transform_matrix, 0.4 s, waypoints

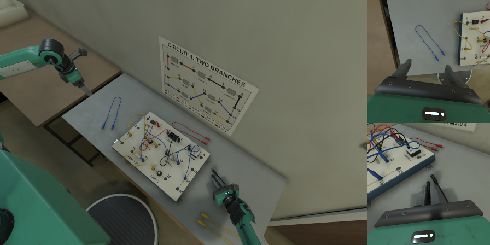R 569 -309 15, 44 74 -51, 86 -51 0, 10. L 466 424 256, 17 -5 -98, -25 -97 0, 90. Base. Camera 262 -276 898, 45 28 -84, 61 -79 6
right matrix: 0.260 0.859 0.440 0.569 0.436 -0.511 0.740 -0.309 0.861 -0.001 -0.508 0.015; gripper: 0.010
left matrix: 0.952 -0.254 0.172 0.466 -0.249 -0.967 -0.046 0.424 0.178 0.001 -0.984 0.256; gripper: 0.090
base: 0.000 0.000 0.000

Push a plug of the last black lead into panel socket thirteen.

right matrix: 0.267 0.855 0.445 0.568 0.445 -0.519 0.730 -0.308 0.855 0.003 -0.519 0.035; gripper: 0.000
left matrix: 0.949 -0.261 0.176 0.467 -0.256 -0.965 -0.050 0.424 0.183 0.002 -0.983 0.255
